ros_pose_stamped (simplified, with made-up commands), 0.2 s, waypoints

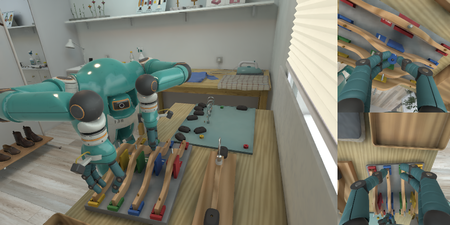R 569 -345 174, 0 1 -100, -88 -47 0, 27, tips 0 -22 146, 12 21 147, -12 22 147. L 480 -104 149, -2 1 -100, 77 -63 -2, 11, tips 0 14 145, 12 -13 147, -12 -14 146. Base. Camera 1004 -512 563, -66 63 -40, 71 70 -7
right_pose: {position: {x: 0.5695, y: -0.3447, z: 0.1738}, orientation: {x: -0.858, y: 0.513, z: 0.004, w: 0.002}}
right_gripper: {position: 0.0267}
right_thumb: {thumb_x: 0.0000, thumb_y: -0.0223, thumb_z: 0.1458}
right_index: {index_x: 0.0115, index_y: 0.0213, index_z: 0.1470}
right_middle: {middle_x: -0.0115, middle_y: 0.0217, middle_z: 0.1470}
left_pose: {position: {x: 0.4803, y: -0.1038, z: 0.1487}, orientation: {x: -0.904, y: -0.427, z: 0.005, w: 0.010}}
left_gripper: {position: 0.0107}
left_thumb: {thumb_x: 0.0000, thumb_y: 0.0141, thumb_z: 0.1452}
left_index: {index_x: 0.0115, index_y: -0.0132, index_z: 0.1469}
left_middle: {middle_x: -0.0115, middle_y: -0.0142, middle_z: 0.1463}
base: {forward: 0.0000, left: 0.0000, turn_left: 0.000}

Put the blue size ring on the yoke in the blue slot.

right_pose: {position: {x: 0.5695, y: -0.3448, z: 0.1738}, orientation: {x: -0.858, y: 0.513, z: 0.004, w: 0.002}}
right_gripper: {position: 0.0268}
right_thumb: {thumb_x: 0.0000, thumb_y: -0.0223, thumb_z: 0.1459}
right_index: {index_x: 0.0115, index_y: 0.0215, index_z: 0.1470}
right_middle: {middle_x: -0.0115, middle_y: 0.0218, middle_z: 0.1469}
left_pose: {position: {x: 0.4803, y: -0.1039, z: 0.1437}, orientation: {x: -0.904, y: -0.427, z: 0.005, w: 0.010}}
left_gripper: {position: 0.0000}
left_thumb: {thumb_x: 0.0000, thumb_y: 0.0042, thumb_z: 0.1413}
left_index: {index_x: 0.0115, index_y: -0.0043, index_z: 0.1438}
left_middle: {middle_x: -0.0115, middle_y: -0.0065, middle_z: 0.1435}
base: {forward: -0.0001, left: 0.0001, turn_left: 0.000}
